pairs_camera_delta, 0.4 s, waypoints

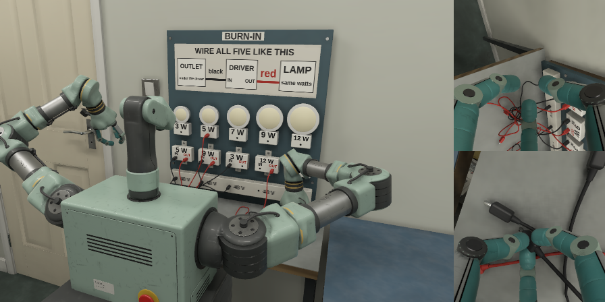R 233 269 1089, 9 97 24, -94 0 34, 6, tips 0 -9 143, 12 4 145, -11 4 144. L -419 -44 1220, 17 66 73, -8 -73 68, 24, tips 0 20 146, 17 -10 147, -17 -10 147. Base. Camera 583, 2 -96 -28

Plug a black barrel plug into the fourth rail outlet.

R: position x=-5 y=-11 z=-6 rotation rx=+0.2 ry=-0.7 rz=-0.3 grip=-6 thumb thumb_x=+0 thumb_y=+11 thumb_z=-6 index index_x=-23 index_y=-9 index_z=-15 middle middle_x=+22 middle_y=-8 middle_z=-14 | L: position x=+0 y=+0 z=+0 grip=-1 index index_x=+0 index_y=+0 index_z=+0 middle middle_x=+0 middle_y=+0 middle_z=+0
